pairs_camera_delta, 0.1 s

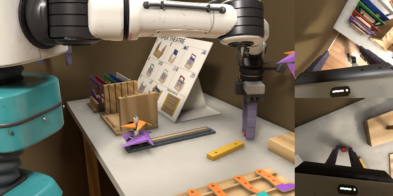R 308 103 977, 4 95 30, -8 30 -95, 41. L -354 -140 1216, 4 95 30, 91 9 -41, 128. Base. Camera 416, -4 -95 -30

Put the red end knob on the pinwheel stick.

R: position x=+0 y=+0 z=+0 grip=-22 | base forward=+0 left=+0 turn_left=+0.0
